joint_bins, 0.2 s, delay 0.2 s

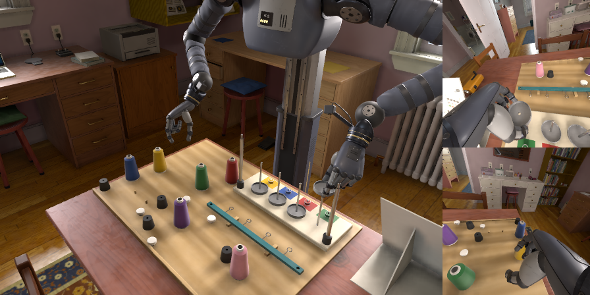R joints -19 48 -38 124 -23 -58 116, 351 -217 145, 28 37 -89, 79 -61 0, 28, tips 15 17 124, 15 76 126, 7 44 74, -10 40 66, -21 39 59. L joints -46 74 -14 129 -17 -40 117, 309 318 175, 14 -32 -94, -92 -39 0, 36, tips 15 -11 124, 15 -79 125, 6 -45 63, -10 -42 56, -22 -42 51. Torso joints 873. Base. Camera 1048 582 746, -65 -56 -52, -65 76 -1

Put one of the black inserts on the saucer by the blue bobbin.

135 140 139 112 148 149 129 75 128 128 128 128 128 128 128 128 128 128 128 128 128 128 128 127 128 129 128 127 128 129 54 128 128 128 128 128 128 128 128 128 128 128 128 128 128 128 128 128 128 128
